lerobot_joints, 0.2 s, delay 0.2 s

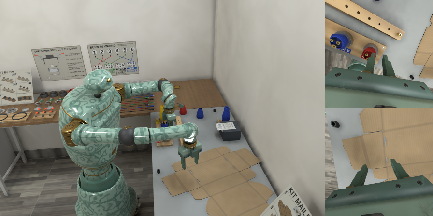R joints 113 5 -109 37 -103 105 -140, 682 -117 110, 0 0 -100, 68 73 0, 66. L joints 102 40 -80 110 134 -122 -33, 487 163 117, -1 0 -100, 57 -82 -1, 21. Torso joints 210. Base. Camera 941 -1133 1045, -31 81 -49, 94 32 -6
{"right_j1.pos": 113.0, "right_j2.pos": 4.6, "right_j3.pos": -108.5, "right_j4.pos": 37.0, "right_j5.pos": -103.4, "right_j6.pos": 104.6, "right_j7.pos": -139.7, "right_grip.pos": 60, "left_j1.pos": 102.0, "left_j2.pos": 40.1, "left_j3.pos": -80.2, "left_j4.pos": 110.2, "left_j5.pos": 134.4, "left_j6.pos": -122.3, "left_j7.pos": -33.1, "left_grip.pos": 19, "t1.pos": 210.2, "forward.pos": 0.0, "left.pos": 0.0, "turn_left.pos": 0.0}

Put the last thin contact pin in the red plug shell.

{"right_j1.pos": 113.1, "right_j2.pos": 4.6, "right_j3.pos": -108.5, "right_j4.pos": 37.1, "right_j5.pos": -103.5, "right_j6.pos": 104.6, "right_j7.pos": -139.6, "right_grip.pos": 60, "left_j1.pos": 93.9, "left_j2.pos": 31.2, "left_j3.pos": -72.1, "left_j4.pos": 90.0, "left_j5.pos": 127.6, "left_j6.pos": -128.3, "left_j7.pos": -62.3, "left_grip.pos": 19, "t1.pos": 210.1, "forward.pos": -0.2, "left.pos": 0.0, "turn_left.pos": 0.0}
